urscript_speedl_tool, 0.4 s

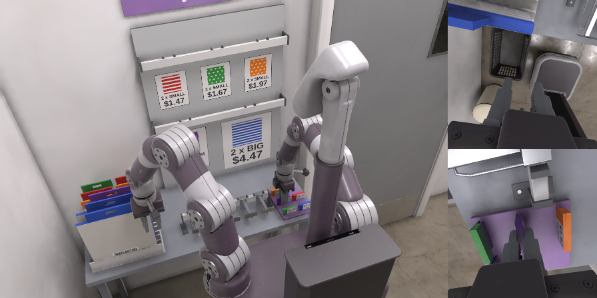R 186 1135 1117, 0 100 0, -30 0 95, 9. L -288 919 803, 0 100 0, 95 0 30, 30. Base. Camera 1184, -4 61 79, 100 6 0

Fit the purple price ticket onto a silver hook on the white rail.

speedl(in_tool([0.004, -0.001, -0.121, 0.00, 0.00, 0.00]), a=5) # right
rq_move(236) # right
speedl(in_tool([0.000, 0.000, 0.000, 0.00, 0.00, 0.00]), a=5) # left
rq_move(173) # left
set_base([0.000, 0.000, 0.000])
